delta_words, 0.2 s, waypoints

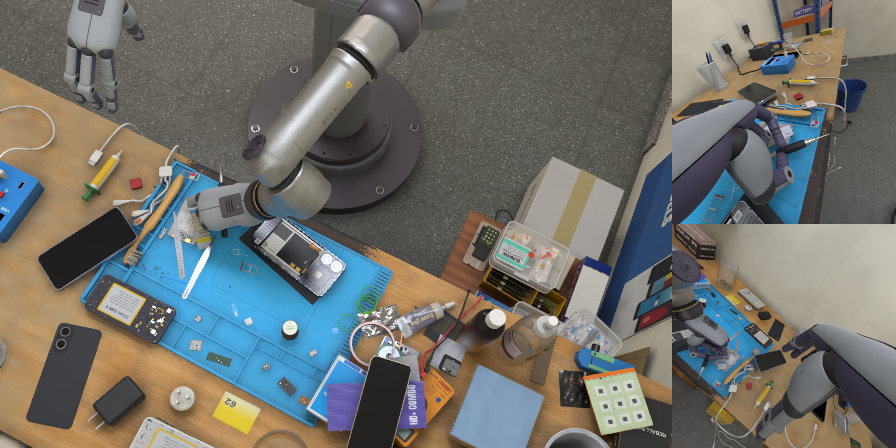R -258 879 591, 0 100 0, -28 0 -96, 106, tips 16 -12 136, 28 115 137, 6 116 138, -18 116 134. L -126 1136 487, -7 94 32, 97 0 24, 0, tips 17 -40 114, 24 -60 113, 5 -32 79, -11 -28 71. Camera 1154, 6 93 37, 100 -7 0

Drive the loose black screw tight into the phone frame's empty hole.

R right 0 L right 2 up 28 near 25 tipnear 14 cw 2 tipright 3 open 1t501491494i499507496m500501501r500500500
